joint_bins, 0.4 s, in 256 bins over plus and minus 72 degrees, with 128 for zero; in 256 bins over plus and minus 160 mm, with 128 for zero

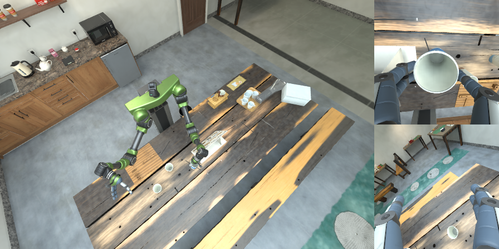R joints 58 71 88 78 -95 107, 578 -657 674, 84 -20 -51, -42 -83 -37, 126, tips 0 -75 146, 12 74 147, -12 74 147. L joints -19 52 73 46 -106 128, 655 -74 293, -5 -9 -99, -5 -99 10, 73, tips 0 45 146, 12 -45 147, -12 -44 147. Torso joints 581. Base. Camera 958 -282 1850, -39 24 -89, 62 78 -6

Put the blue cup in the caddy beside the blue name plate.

128 128 128 128 128 128 255 128 128 128 128 128 128 128 128 128 146 123 137 128 129 115 117 128 128 128 128 128 128 128 128 128 128 128 128 128
